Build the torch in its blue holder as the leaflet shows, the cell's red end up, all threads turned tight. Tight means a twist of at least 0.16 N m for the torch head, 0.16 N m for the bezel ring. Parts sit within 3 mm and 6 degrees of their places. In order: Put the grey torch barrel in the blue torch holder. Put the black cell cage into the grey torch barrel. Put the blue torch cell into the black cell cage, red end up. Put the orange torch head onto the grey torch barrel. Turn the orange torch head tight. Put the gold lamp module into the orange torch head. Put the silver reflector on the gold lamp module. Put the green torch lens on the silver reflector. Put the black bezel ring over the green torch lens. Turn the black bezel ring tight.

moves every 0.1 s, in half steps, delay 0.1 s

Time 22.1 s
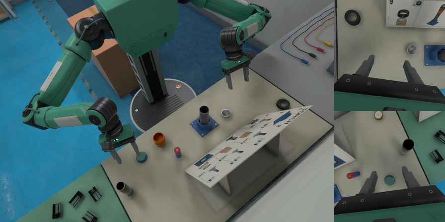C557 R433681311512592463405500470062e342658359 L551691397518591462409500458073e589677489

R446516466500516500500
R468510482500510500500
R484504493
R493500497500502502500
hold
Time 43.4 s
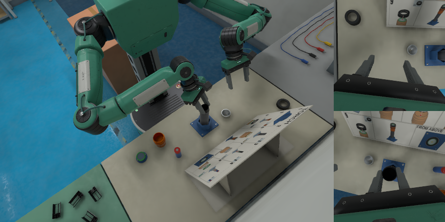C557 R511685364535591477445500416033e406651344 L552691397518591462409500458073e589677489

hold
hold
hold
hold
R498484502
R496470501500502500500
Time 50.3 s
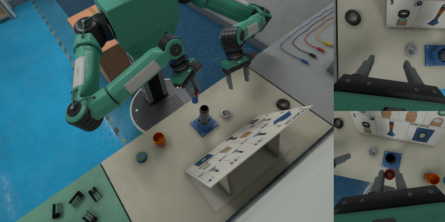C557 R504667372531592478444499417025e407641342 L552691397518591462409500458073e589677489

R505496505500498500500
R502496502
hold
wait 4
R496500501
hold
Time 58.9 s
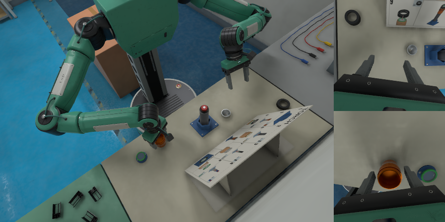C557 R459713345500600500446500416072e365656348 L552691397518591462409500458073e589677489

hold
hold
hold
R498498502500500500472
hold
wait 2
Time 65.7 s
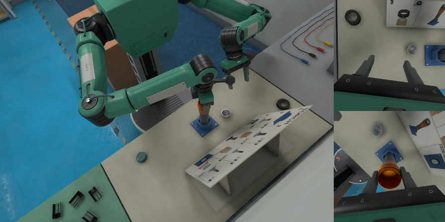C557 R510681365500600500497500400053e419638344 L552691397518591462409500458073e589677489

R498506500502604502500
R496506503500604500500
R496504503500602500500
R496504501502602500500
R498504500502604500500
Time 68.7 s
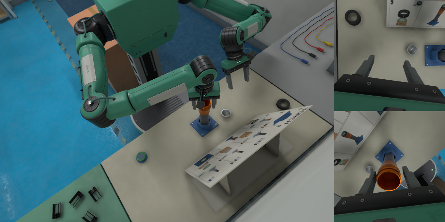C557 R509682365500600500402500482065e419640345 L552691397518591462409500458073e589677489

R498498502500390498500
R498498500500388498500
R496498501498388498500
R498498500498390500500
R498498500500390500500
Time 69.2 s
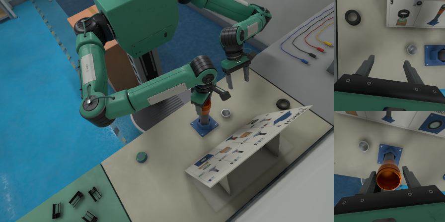C557 R509682365500600500463500407065e419638344 L552691397518591462409500458073e589677489

R498498500500390500500
R498500500500388498500
R498500502500388498500
R496498503498390498500
R496498501498390500500
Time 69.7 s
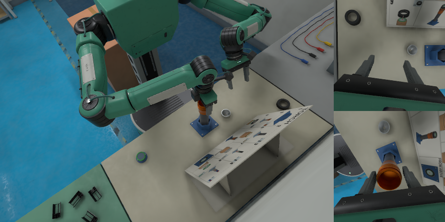C557 R510682365500600500558500418065e419638344 L552691397518591462409500458073e589677489

R498498500498388500500
R498498500500388500500
R498498500500390500500
R498498500500388500500
R498498502500388498500
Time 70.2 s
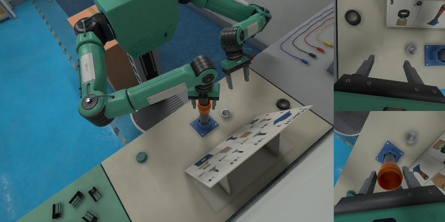C557 R509682364500600500600500504065e419637344 L552691397518591462409500458073e589677489

R498498502500388498500
R498498500498390498500
R498498500498390500500
R498498502498388500500
R498498502500396500500
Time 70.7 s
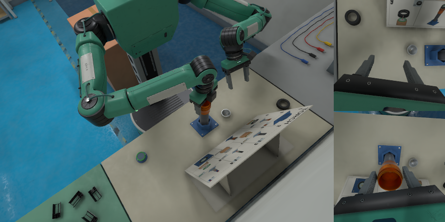C557 R510682364500600500550500587065e419636344 L552691397518591462409500458073e589677489

R496498501500434500500
R496498501500474500500
hold
hold
R498498500500502498480
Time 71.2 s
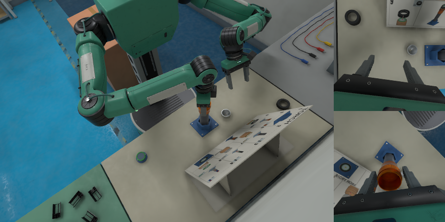C557 R509682365500600500512500599065e419636344 L552691397518591462409500458073e589677489

hold
R498498500500500500500
hold
R498498502500508500500
R498500500500544500500
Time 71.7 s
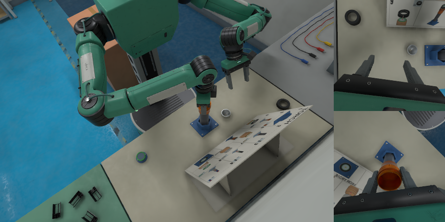C557 R510682364500600500512500599052e419636344 L552691397518591462409500458073e589677489

R498500500500584500490
R498500500500606500500
R496500501500612500500
R496500501502612500500
R496500501502612500500
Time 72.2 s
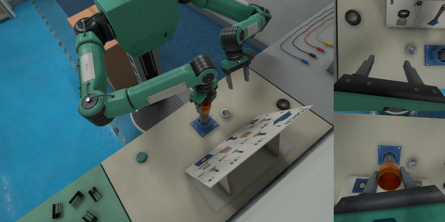C557 R510682365500600500574500568052e419637344 L552691397518591462409500458073e589677489

R498500500502612502500
R498500500502610502500
R498500500502610500500
R496500501500612500500
R496500501500612500500
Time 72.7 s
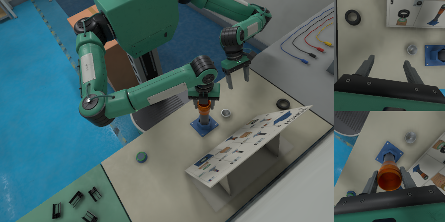C557 R510682364500600500594500465052e419638344 L552691397518591462409500458073e589677489

R496500501502610500500
R496500501502612500500
R498500502502612502500
R498500502502612502500
R498500502502612500500
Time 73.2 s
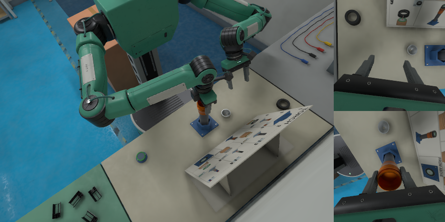C557 R510682364500600500520500402052e419639344 L552691397518591462409500458073e589677489

R496500503502610500500
R496500503502610500500
R498500502502612500500
R498500502502612500500
R498500502502612500500
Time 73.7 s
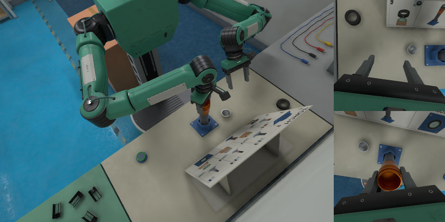C557 R509682364500600499428499430052e419640345 L552691397518591462409500458073e589677489

R498500500502610500500
R498500500502612500500
R498500500502612500500
R498500502500610500500
R498500502500612500500
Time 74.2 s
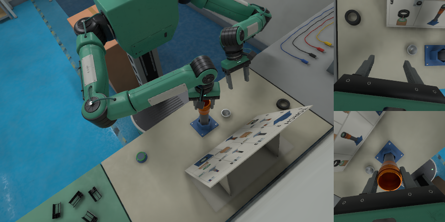C557 R509682364500600500403500523052e419641345 L552691397518591462409500458073e589677489

R498500500500612500500
R498500500502604500500
R498500500500566498500
R498498500500526498500
hold
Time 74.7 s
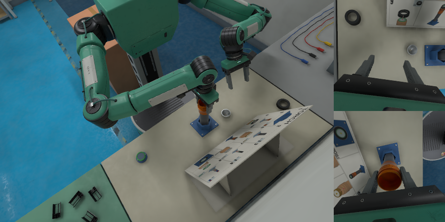C557 R510682365500600500448500585052e420643345 L552691397518591462409500458073e589677489

hold
hold
hold
R498498500500500500512
hold
hold
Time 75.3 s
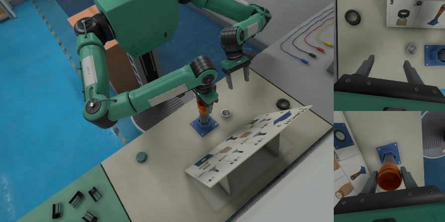C557 R510682364500600500449499586064e420643345 L552691397518591462409500458073e589677489

hold
R496498503498476498500
R496500503498434498500
R498500500500402500500
R498498500500390500500
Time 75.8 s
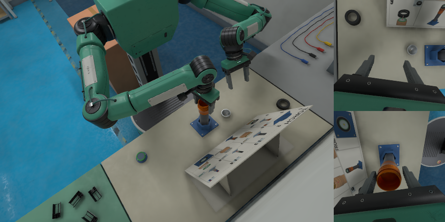C557 R509682365500600500425500567064e419643345 L552691397518591462409500458073e589677489

R498498500498388498500
R498498502498388498500
R498498502500390500500
R498498500500390500500
R498498500500388498500
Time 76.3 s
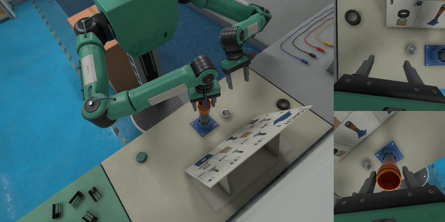C557 R510682365500600500407500464064e419641345 L552691397518591462409500458073e589677489

R496498501498388498500
R496498501498388498500
R498498500498390500500
R498498502500390500500
R498498502500388500500
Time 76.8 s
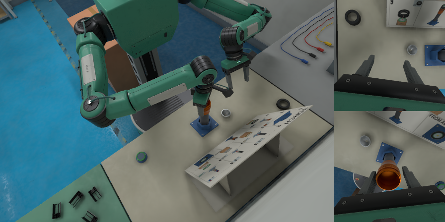C557 R510682365500600500481500402064e419639345 L552691397518591462409500458073e589677489

R498498500500388498500
R498498500500388498500
R498498500498390498500
R498498500498390500500
R496498503498390500500
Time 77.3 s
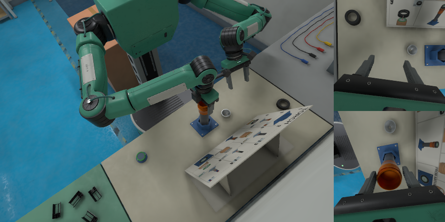C557 R510682364500600500572500431064e419638344 L552691397518591462409500458073e589677489

R496500503500388500500
R498500500500388500500
R498498500500390500500
R498498500500390498500
R498498500500388498500
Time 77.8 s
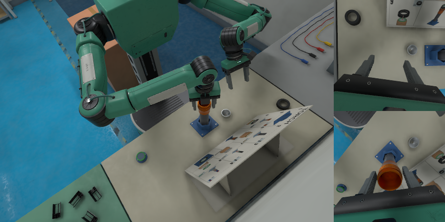C557 R510682365500600500597500524064e419638344 L552691397518591462409500458073e589677489

R498498500498388500500e500492500
R498498502498388500500
R498496502498390498500
R496498503500390498500
R496498501500412500500
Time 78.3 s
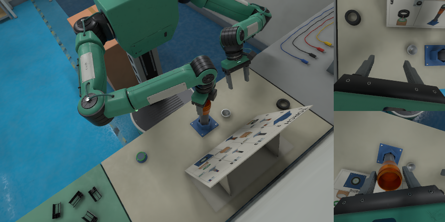C557 R510682365500600500532500595064e418636344 L552691397518591462409500458073e589677489

R498498500500454500500
hold
hold
hold
R496500501498502500480
hold
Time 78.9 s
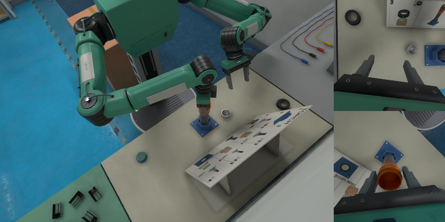C557 R510682364500600500512500599064e418636344 L552691397518591462409500458073e589677489

R498498502500500500500
hold
R498498502502524500500
R498498502502566500500
R498498502502598500500
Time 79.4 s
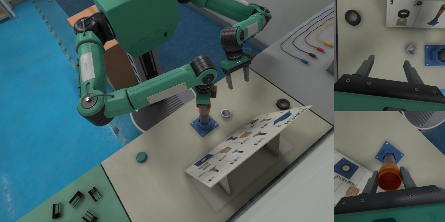C557 R510682364500600500525500597053e419636344 L552691397518591462409500458073e589677489

R498498500502610500500
R498498500502612500500
R498498500502612500500
R498498502502612500500
R498498502502610500500
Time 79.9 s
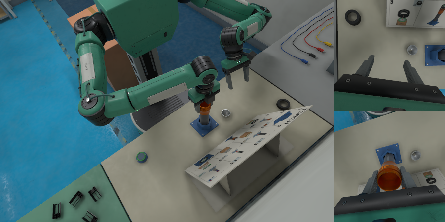C557 R510682364500600500594501533052e419637344 L552691397518591462409500458073e589677489

R498498502500610500500
R496498501500612500500
R496498501500612498500
R496498501502610498500
R498498500502610500500
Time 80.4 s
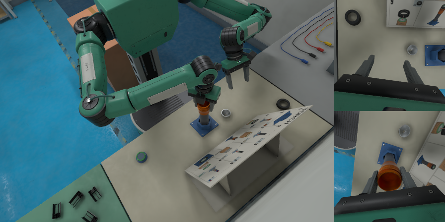C557 R510682365500600500579500438052e419638344 L552691397518591462409500458073e589677489

R498498500500612500500
R498498500500612500500
R498498500500612500500
R498498500500612500500
R496498501500610500500
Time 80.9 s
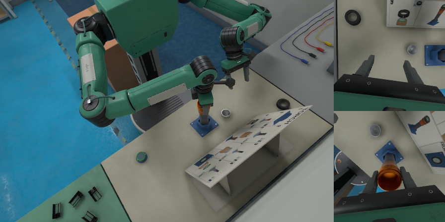C557 R510682365500600500500500400052e419639344 L552691397518591462409500458073e589677489

R496498501500610500500
R498498500502612500500
R498498500502612502500
R498498502500612502500
R496498503500610500500
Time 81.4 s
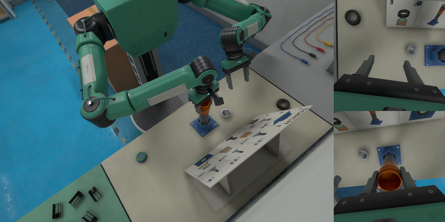C557 R510683364500600500411500455052e419640345 L552691397518591462409500458073e589677489

R496498503500612500500
R496498501502612500500
R498498500502612500500
R498498500502610500500
R498498502502610500500
